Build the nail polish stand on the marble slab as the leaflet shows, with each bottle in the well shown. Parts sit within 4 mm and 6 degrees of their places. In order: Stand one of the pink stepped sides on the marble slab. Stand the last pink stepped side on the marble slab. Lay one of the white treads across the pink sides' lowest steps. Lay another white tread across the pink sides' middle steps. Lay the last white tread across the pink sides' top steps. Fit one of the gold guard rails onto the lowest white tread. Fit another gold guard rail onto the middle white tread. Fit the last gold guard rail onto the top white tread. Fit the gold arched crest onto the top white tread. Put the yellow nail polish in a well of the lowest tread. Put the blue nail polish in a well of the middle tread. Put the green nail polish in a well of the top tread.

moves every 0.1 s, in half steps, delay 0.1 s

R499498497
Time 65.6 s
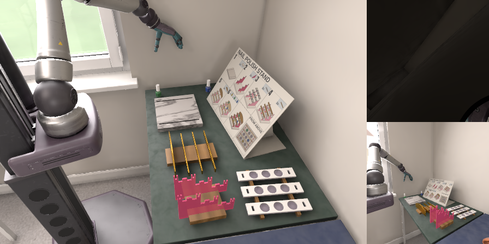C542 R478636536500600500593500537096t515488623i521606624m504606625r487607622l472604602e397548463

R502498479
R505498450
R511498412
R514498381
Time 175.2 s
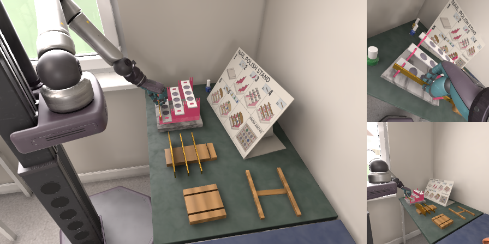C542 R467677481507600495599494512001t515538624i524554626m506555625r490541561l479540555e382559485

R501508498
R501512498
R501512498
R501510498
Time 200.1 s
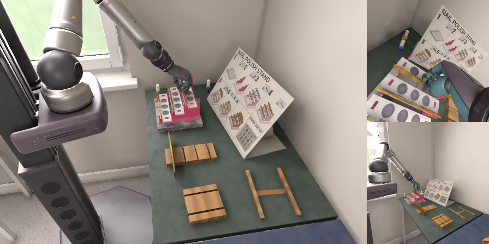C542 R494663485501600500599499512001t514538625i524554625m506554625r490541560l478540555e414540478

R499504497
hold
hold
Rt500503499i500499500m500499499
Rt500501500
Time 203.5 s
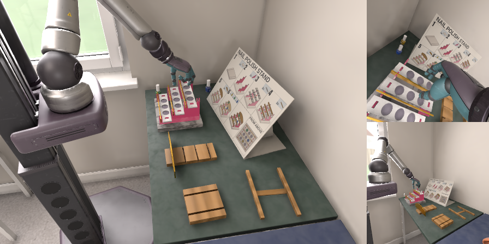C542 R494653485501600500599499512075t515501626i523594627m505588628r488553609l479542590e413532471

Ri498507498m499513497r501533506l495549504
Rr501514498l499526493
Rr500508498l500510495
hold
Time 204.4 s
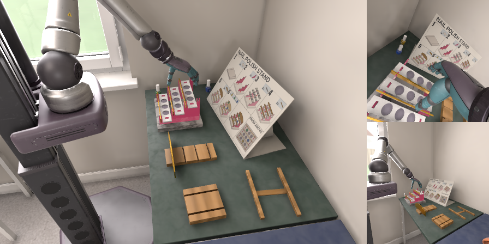C542 R494653484501600500599499512096t515492624i521603625m504603625r488603622l472600605e413532471

R483502405500498500500t500513500i500488500m500488500r500488500l500488502
R480514382500496500500t500515500i500487500m500488500r500488500l500488501e512502503
R478522371500494500500t500514500i500487500m500488500r500489500l500489500e523514511
R475528366t500511500i500488500m500488500r500488500l500490499e535526520
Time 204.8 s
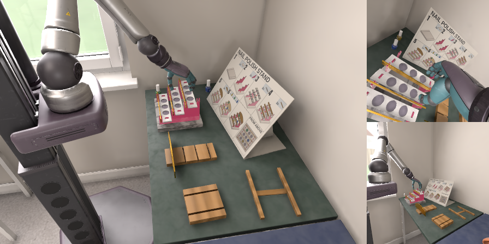C542 R492653470501600500599499513053t515515624i521582625m504584625r488584622l473581610e415531470

R475530368502494501500t500509500i500488500m500488500r500488500l500489500e550536526
R475534366t500508500i500488500m500488500r500488500l500490500
R475536368502494501500t500502500i500496500m500495500r500493500l500498500
R475538368t501502500i500498500r500493500l500498500
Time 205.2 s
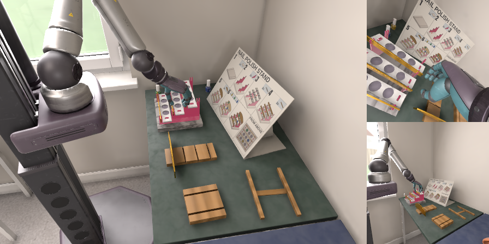C542 R489659449501600500599499516026t515526624i521567625m504569625r488570622l472568609e424537475

R476540370500496500500t500501500i500496500m500497500r500496500l500498500e623588520
R476542370499496502500t500503500i500496500m500495500r500497500e636604508
R476546375499494502500t500501500i500499500m499500500
R478546386t500505499i500498499m500500499
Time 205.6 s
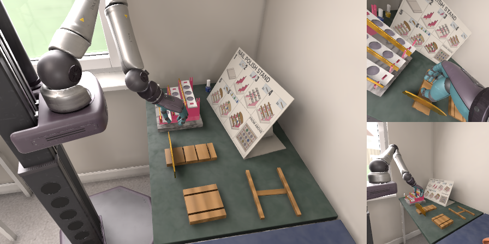C542 R486664431501600500598499519022t515527624i521564625m504566625r488565622l472566609e439548477

R481544411t500502500i500499500m500498500
R487536439t500502500i500498500m500498500
R492524465t500502500
Rt500499500i500501500
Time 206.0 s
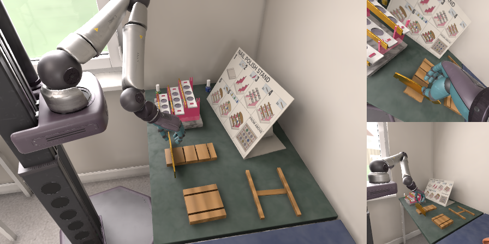C542 R483671416500600500598500521018t515530624i521563625m504564625r488564622l472566609e459564474

R497504490t500499500i500501500m500499500
hold
hold
hold
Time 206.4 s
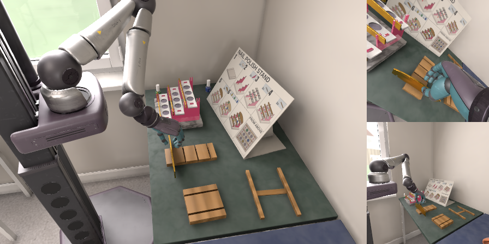C542 R482673414500600500598500521018t515530624i521563625m504564625r488564622l472566609e462567473

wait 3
R501524498e507534503
R501548498501498498500
R500572500
R498578499
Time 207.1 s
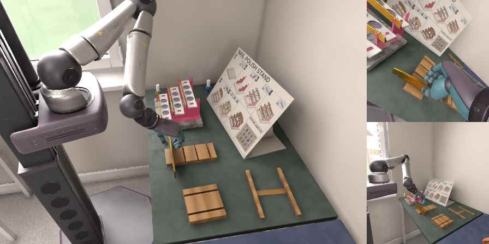C542 R483676414500600500598500521018t515530624i521563625m504563625r488564622l472566609e463571473

R498570499
R499554497e513556499
R499534497e506536500
Re502520501
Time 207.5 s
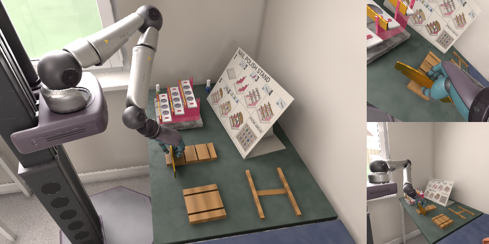C542 R483688414501600500598499522018t515530624i521563625m504563625r488564622l472566609e467584473

hold
Rt500504500i500496500m500496500r500495500l500495500
hold
Ri500495500m500495500r500494500l500494500
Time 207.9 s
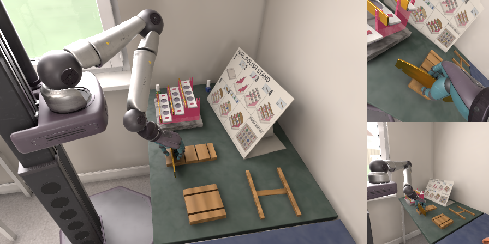C542 R483689414501600500598499521014t515532624i521561625m504561625r488562622l472563609e467585473

Rt500503500i500495500m500495500r500494500l500494500
Rt500503500i500495500m500495500r500494500l500494500
Rt500503500i500495500m500495500r500494500l501494500
Rt500504500i500495500m500495500
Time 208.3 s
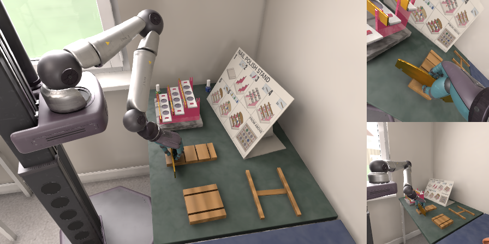C542 R483689414501600500598499521004t515536624i521555626m504555625r488554622l472556609e467585473

Rt500504500i500497500m500496500
Rt500502499i500498499m500500499r500496499l500497500
Rt500505498i500497498m500500499
Rr500499499
